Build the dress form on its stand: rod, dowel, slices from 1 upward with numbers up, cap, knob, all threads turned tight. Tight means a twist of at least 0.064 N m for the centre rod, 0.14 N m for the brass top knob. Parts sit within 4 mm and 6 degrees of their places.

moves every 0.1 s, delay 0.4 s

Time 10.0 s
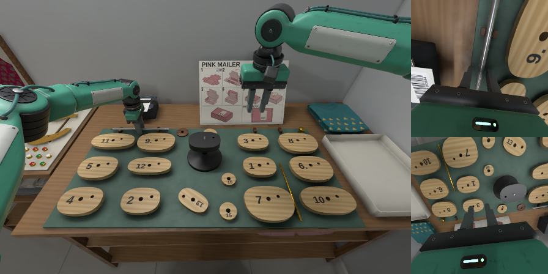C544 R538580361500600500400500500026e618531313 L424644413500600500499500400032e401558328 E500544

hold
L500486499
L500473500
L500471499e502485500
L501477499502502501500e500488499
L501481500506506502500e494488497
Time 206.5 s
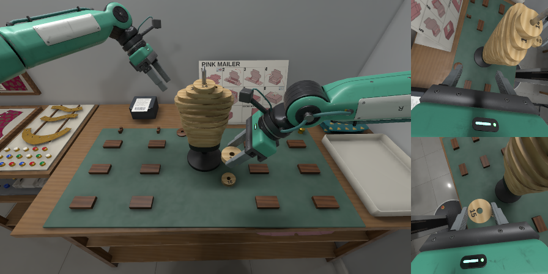C544 R517592331444582510518500598055e634524297 L468577395555583489504485401080e390534319 E500544

R494458531 L509550512504499499500e514527509
R493461535 L508550511504498500500
R491465539 L508550510505498500500
R490471539e475493518 L507547509505498499500
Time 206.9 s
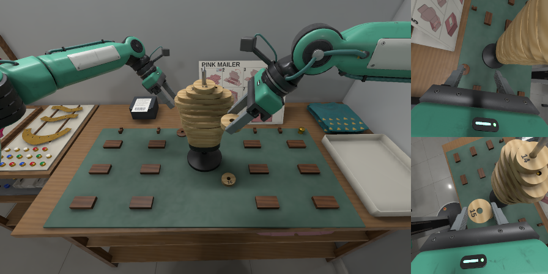C544 R516570339444582510518500598055e632519295 L471600402556582491501488401074e395545325 E500544

R490478533e477494515 L505538506
R492484524501501500500 L503527503502500500500
R496491514 L501515500502500500500
R498494506 L501506498
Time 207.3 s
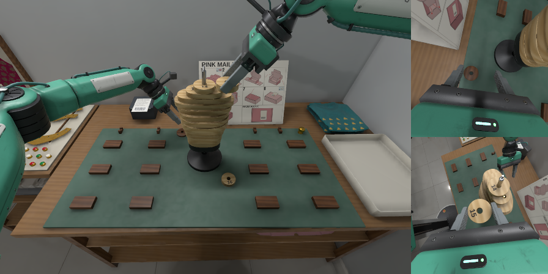C544 R512554356444582509518501598055e624515301 L474623407557582497503494400074e400557327 E500544

hold
hold
hold
R488501506
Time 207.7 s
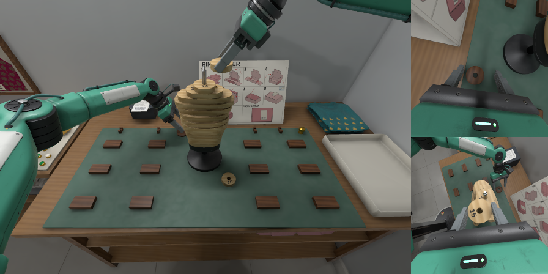C544 R510548366444582510519500598055e616512305 L476633409557582500504497400074e403565328 E500544

R477502513 L500499499
R474504515500499500500
R479506512
R489511506501500501500
R497517500
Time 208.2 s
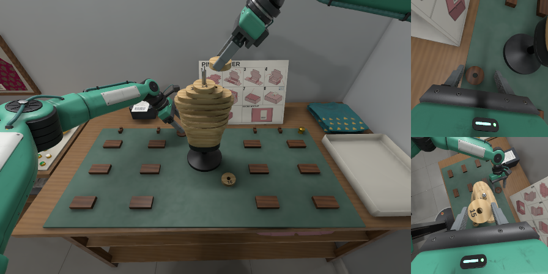C544 R507548367444582510519500598055e613512307 L476633409557582500504497400074e403566328 E500544

R502522498e502508504
R501525499e501508504
R500521499
R500515499500500500517
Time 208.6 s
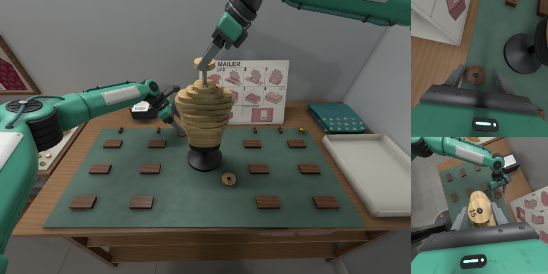C544 R499551373444582510517500598055e606514313 L476634409557582500504497400074e404566328 E500544

R500505499
hold
R500499498
hold
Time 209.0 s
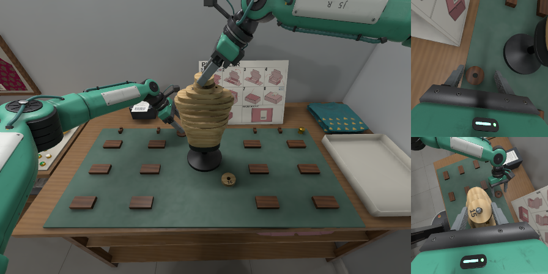C544 R499562373443582510518500598055e607517314 L476634409557582500504497400074e403566328 E500544

hold
R502489498
R507481497500501500500
R520482493501503499500
R533490488501505499500
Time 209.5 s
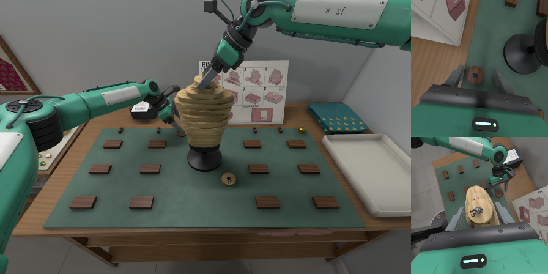C544 R499563373443582510518500598072e608517314 L476634409557582500504497400074e403566328 E500544

R543497483502508499500
R546503480503511498500e537495468
R543513477503512497500e534495467
R536522475503512497500
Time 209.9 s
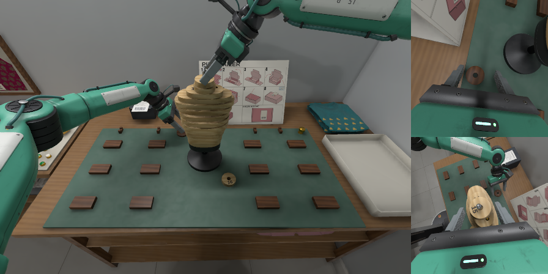C544 R503558371444582512520499598072e611515311 L476634409557582500504497400074e403566328 E500544

R527533477503510498500
R517540479502508499500
R507545482500506499500e508508496
R500547484499503500497e501508504
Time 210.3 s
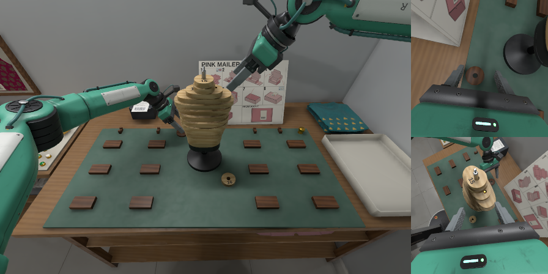C544 R522560363449582524534495594072e627514297 L476634409557582500504497400074e403566328 E500544

R495549486499501501497e499511510
R493549487499501501500e495513515
R492550489498500501500e492515519
R491550490498499501500e494526522
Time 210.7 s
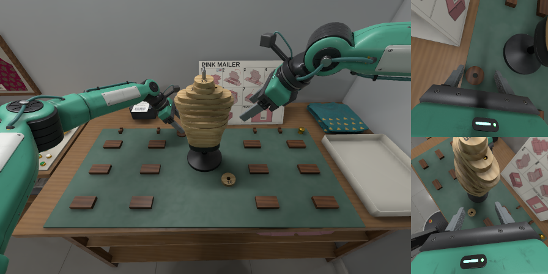C544 R530577354454582532546491588072e635516290 L476634409557582500504497400074e403566329 E500544

R490550492498500502500e496536523
R489549492498500502500
R490549493498500502500
R491546494498501501500
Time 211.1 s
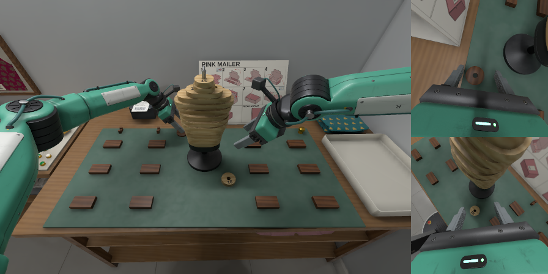C544 R528599349453582531548494588069e633522295 L476634409557582500504497400074e403566328 E500544

R494537496499502501500e492527514
R497525498499503501500
R499514498
R499506498500501500500
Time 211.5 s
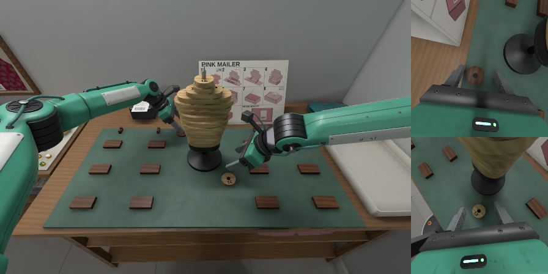C544 R523621346450582528547498588069e631537304 L476634409557582500504497400074e403566328 E500544

hold
R500500499
hold
hold
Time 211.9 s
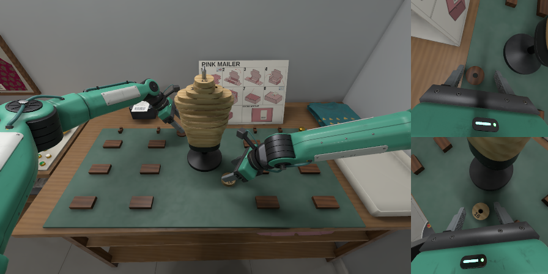C544 R522634345450582528550501587069e629546308 L476634409557582500504497400074e403566328 E500544

R499510499
R498521498
R499525499e495519506
R500522499e495516505
R500512499e497509503
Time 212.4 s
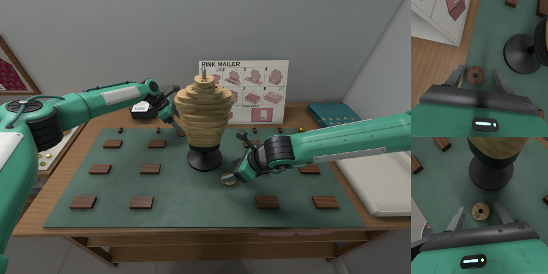C544 R522635345450582529550500586069e629547308 L476634409557582500504497400074e403566328 E500544

hold
hold
R499499498500500500460
R500499499500500500460
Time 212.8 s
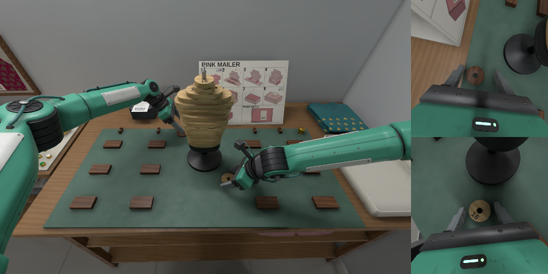C544 R521646344450582529550500586069e628555310 L476634409557582500504497400074e403566328 E500544

R500499499500500500460
R500499499500500500460
R499500498500500500490
R499500499501500500490
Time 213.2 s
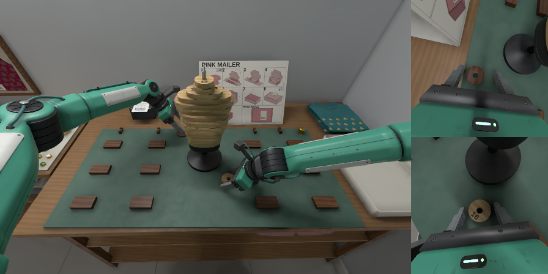C544 R521646344450582529550500586057e628556310 L476634409557582500504497400074e403566328 E500544

R500499499500500500490
hold
hold
hold
hold
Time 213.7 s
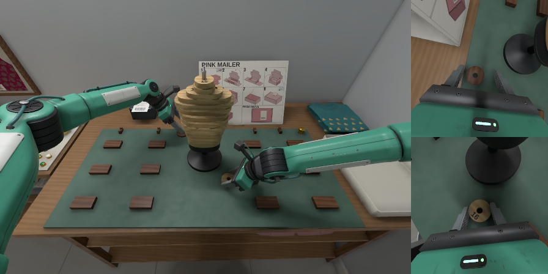C544 R521646344450582529550500586051e628556310 L476634409557582500504497400074e403566328 E500544

R499486499
R499472499e501478498
R499460498501501500500e500471496
R498452497500502500500e503467493
R497447496500503500500e501465492
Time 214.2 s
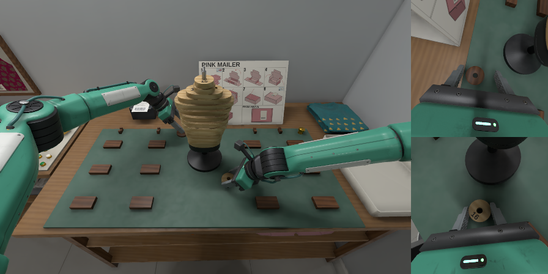C544 R521646344450582529550500586051e628556310 L476634409557582500504497400074e403566328 E500544

R497446495e501465490
R496446494500502500500e500467489
R496446493e500469488
R495447493500502500500e500471488
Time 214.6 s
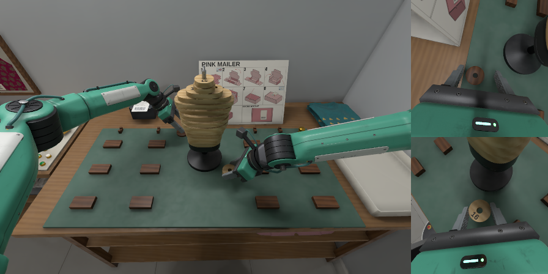C544 R521630344451582530552500585051e630544308 L476634409557582500504497400074e403566328 E500544

R495446495500502500500e498473488
R494447497500502500500e497476489
R492447499500502500500e495477491
R491447503500502500500e492478494
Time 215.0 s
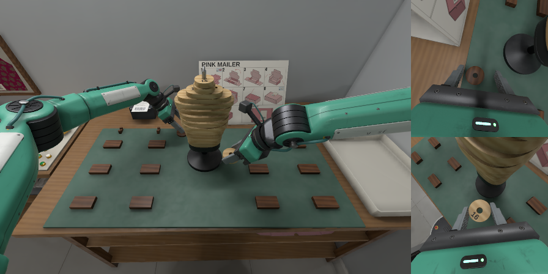C544 R520606342452582531555500584051e631529302 L476634409557582500504497400074e403566328 E500544

R489448509500503500500e488480498
R487452516500503500500e484482503
R485455523500503500500e480484508
R483459529500504500500e476486512
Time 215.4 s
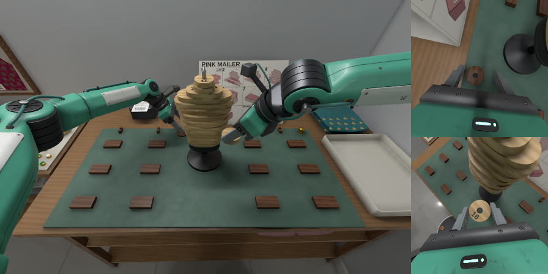C544 R517582341453582533558500582051e630517296 L476634409557582500504497400074e403566328 E500544

R482465531e474489514
R485473527501502500500
R489482521501502500500
R494490512
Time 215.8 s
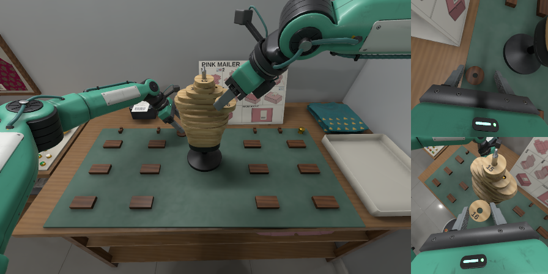C544 R511561349455582535561500579051e623508297 L476634409557582500504497400074e403566328 E500544

R497495505
hold
R500499499
hold
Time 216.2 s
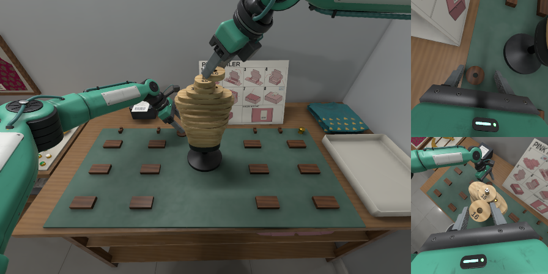C544 R506549360456582536564500577051e614504301 L476634409557582500504497400074e403566328 E500544

hold
R496498510500500501500 L499507501
R491497520 L498515503
R489499524499499501500 L497518503
R490501521 L497518501
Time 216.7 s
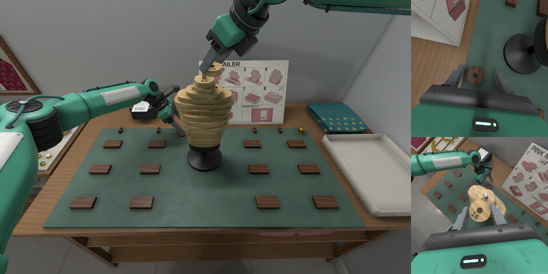C544 R504548363456582537564500577051e613504302 L476634409557582500504497400074e403566328 E500544

R495506511 L499515500e509510501
R498512502501500501500 L501513498e509508501
R501516499 L501507498
R501517499 L500502499500500500460
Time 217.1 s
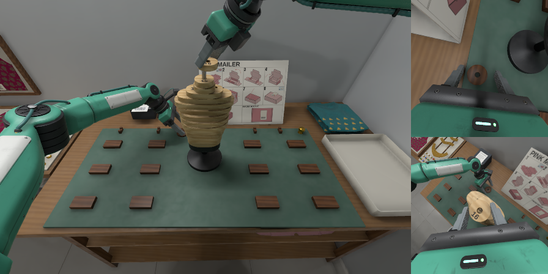C544 R501547370455582536564501577051e608506307 L475639410557582500504497400074e405570329 E500544

R500514499 L500501499500500500460
R500511499500500500517 L500501497500501500460
R501506499 L501502494500501500490
L501502494499501501490
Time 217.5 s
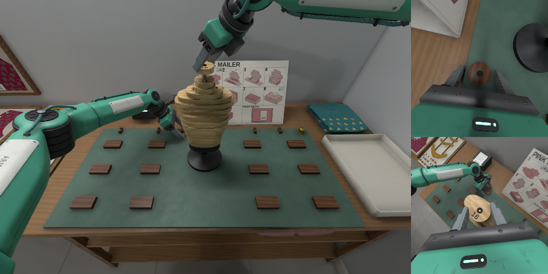C544 R500553374454581536563502577051e607509309 L475645411557582500504497400074e407573329 E500544

L501502494499500501490
hold
hold
hold
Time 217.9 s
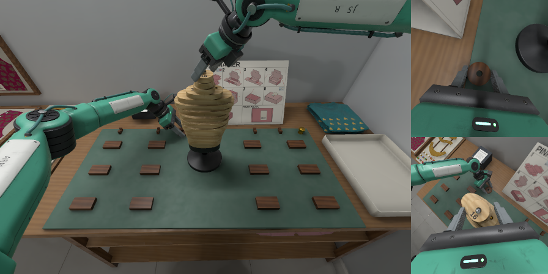C544 R500558373454581536563502577068e608510310 L475645412558582501504498400055e407573329 E500544

hold
hold
hold
R500498498 L501502494499501500500
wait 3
R503489498500499499500e498497499
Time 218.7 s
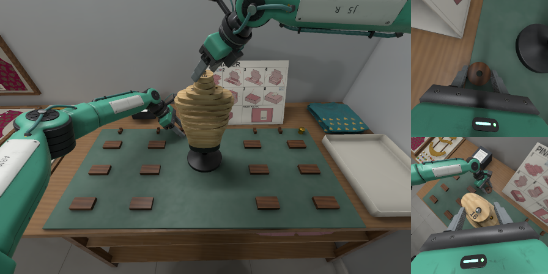C544 R500558373454581536563502577068e608510310 L475645412557582501504498400055e407573329 E500544

R508480497500498498500e502495495
R524480494500495497500e513501492
R540487493499492495500 L501500494
R551496497499491494500 L501489494
R554503502500491493500 L501475493
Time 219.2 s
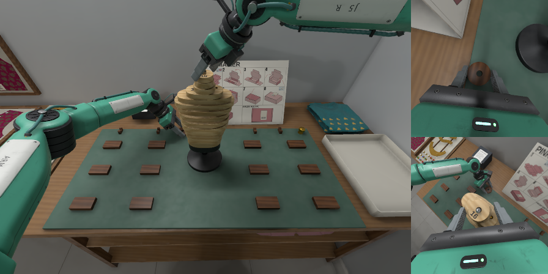C544 R500556373454582535563502578068e608509309 L475645412558582501504498400055e407573329 E500544

R553509505500491493500 L500458493499500500500e493476500
R551515510499491493500 L498451494
R549522515499491493500e515517497 L496448494500499500500
R547526517499491493500 L496449492
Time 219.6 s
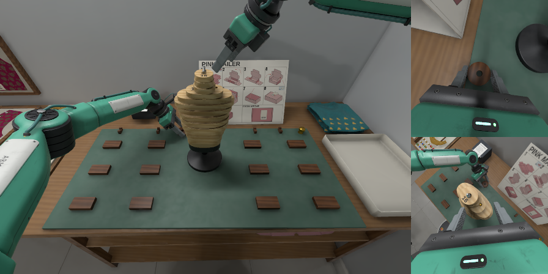C544 R516551372457585530554498584068e617511303 L475644411557582500504498400055e407572328 E500544

R545527517499491493500 L495448489499499500500
R543529517499491493500 L495447487e488471492
R542530517500491493500 L495447487e490472492
R541531517500491493479 L495448487500499500500e491476493
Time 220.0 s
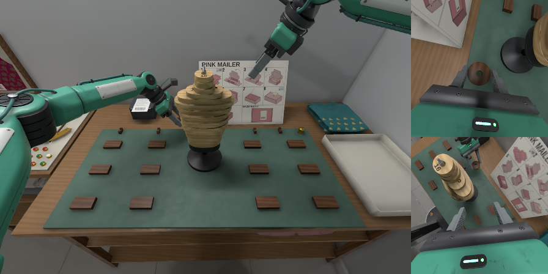C544 R538558377461589523542494591068e627520300 L474624409557582500505497400055e400560328 E500544

R541533518499491493500 L496448486e492476492
R540534517499491493500 L497449485e494476492
R539534517500490493500 L499449483499500500500e495477491
R539535517499490493500 L501449481e496477491
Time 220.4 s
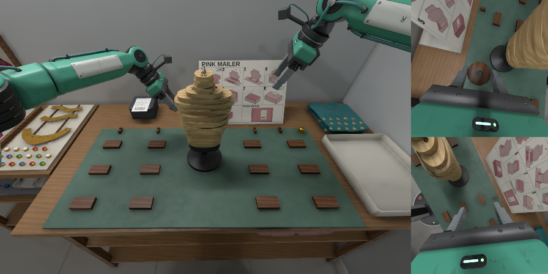C544 R558570384468593517527492596068e632527300 L472601404557582501506497400055e393546324 E500544

R538536516499490493500 L505451479e499476492
R538535516500490493500 L509454477
R538537516499490493500 L514456473
R536538515499490494500 L518460470499499499500
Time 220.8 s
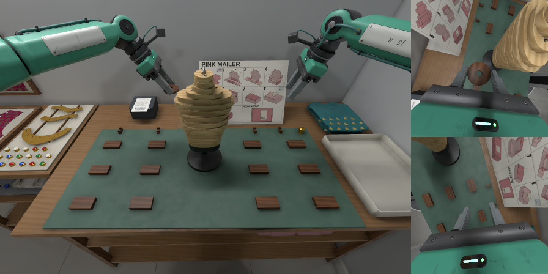C544 R576586392475596511512492599047e632534302 L471578398557582501507496400055e389535319 E500544

R535539515500489494500 L524467468
R534540514500489493500 L527474467e506482495
R532542513499489492500 L524483472
R528542511499489493500 L518491480500500500500
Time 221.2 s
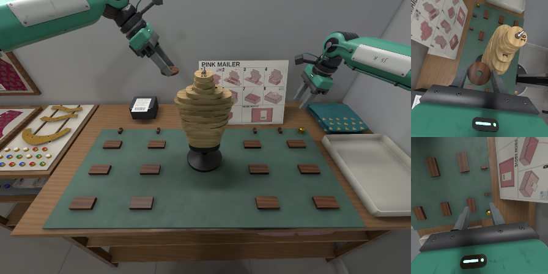C544 R593602400483598505496494600047e629542307 L475558388557582501507496400055e387525314 E500544

R519536508500491494500e481519515 L511496488
R511527505500493495500 L505498494
R505516502500495496500 L501498496
R501507499
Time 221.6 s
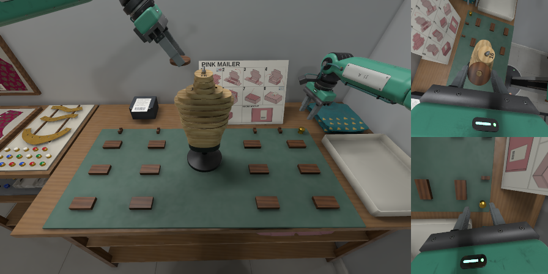C544 R609621406492600501478497598047e624551313 L486546375557582501508495400055e387517311 E500544

R499501499
hold
R499499499
hold
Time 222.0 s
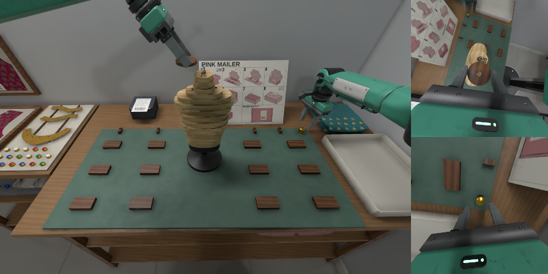C544 R616634409499600499467500594047e618558317 L490546371558582501508495400055e388515310 E500544

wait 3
R499498498
hold
R499498499
hold
hold
R497509499 L511500499
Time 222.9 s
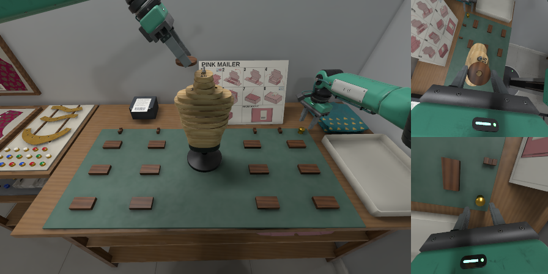C544 R616635409500600500467500594047e618558318 L490546372558582501508495400055e388515310 E500544

R495519500 L522500500
R497523500 L526501501501500501500
R499521499 L523503500
R499511498 L513508499
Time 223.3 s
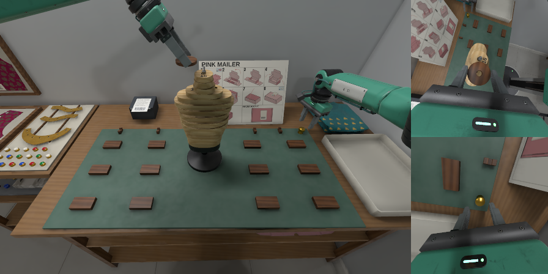C544 R615635409500600500467500594047e618558318 L490546372558582501508495400055e388515310 E500544

R498502498501500500460 L503512498e503504504
R498497498501500500460 L498513498e500504502
R499497498500499499460 L498511498500500499517
L499506499
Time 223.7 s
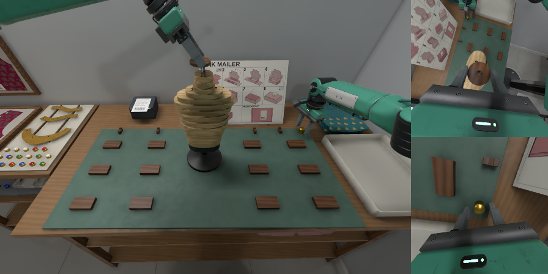C544 R614644409500600500467500594047e615563319 L500547372557582501508496400055e396514314 E500544

R499498499500500500500
hold
L499499498
hold
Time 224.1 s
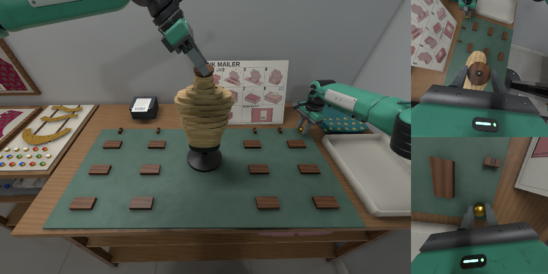C544 R614645409500600500466500594027e616564319 L501552372557582501508496400055e396516315 E500544

hold
hold
hold
hold
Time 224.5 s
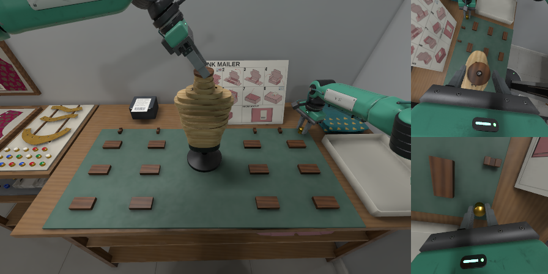C544 R614645409500600500466500594027e616564319 L501553372557582501508496400071e395516315 E500544

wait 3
L498499498
hold
L499499499
hold
R499496499 L499498499
R499486498 L496490498
R498473498500498500500 L491482498500499500500
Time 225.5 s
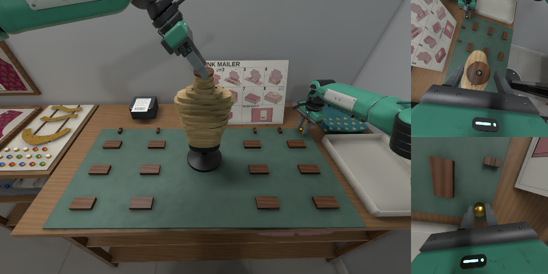C544 R614645409500600500466500594027e616564319 L501553372557582501508496400072e395516315 E500544

R493461496500492500500 L477486499500498499500
R486455495500487500500 L463496500501497498500
R477453494500484500500 L453506503500497498500e469512486
R470454492500483500500 L449514505500497498500e469515486
R467458491500483500500 L452522507500497498500e470520487
